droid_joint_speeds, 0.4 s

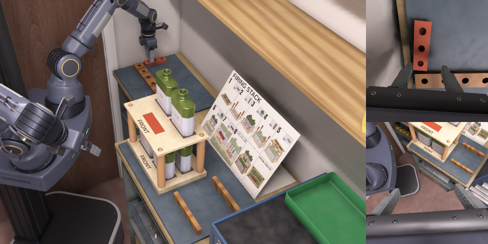R joints -9 -2 -33 81 13 100 -102, 349 -338 440, 10 53 -84, 98 -18 0, 110. L joints 45 38 -29 79 13 48 -40, 274 655 68, 1 0 -100, 55 -83 1, 58. Torso joints 567. Base. Camera 789 -1114 1300, -14 73 -67, 98 20 1

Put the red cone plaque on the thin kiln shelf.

[0.00, -0.01, 0.00, 0.01, -0.01, 0.00, 0.01, 0.00, -0.13, 0.10, 0.00, -0.19, -0.03, 0.11, 0.20, 0.58, 0.000, 0.000, 0.000, 0.000]
